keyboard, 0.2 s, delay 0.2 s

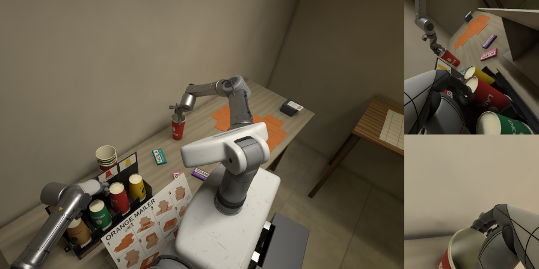R -29 992 1172, -8 100 -1, -16 0 99, 84, tips 11 3 134, 25 103 135, 6 103 135, -12 99 131. L -328 948 544, -11 99 13, -60 4 -80, 78, tips 11 -4 134, 26 -97 135, 7 -98 135, -11 -44 70. Base. Camera 1164, 9 69 72, 99 -12 0

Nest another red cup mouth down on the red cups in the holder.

R> r5 x15
